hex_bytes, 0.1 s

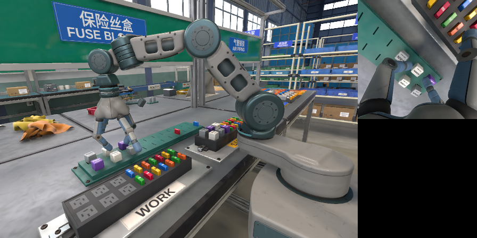R -217 236 536, 1 100 0, -68 0 -73, 41, tips 0 -30 158, 124 0 138, 0 30 158, -124 0 138. Base. Camera 326, -1 29 96, 100 4 0

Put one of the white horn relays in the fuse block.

7E481884A800800800BDD800800800800800800800800800800800800800800800
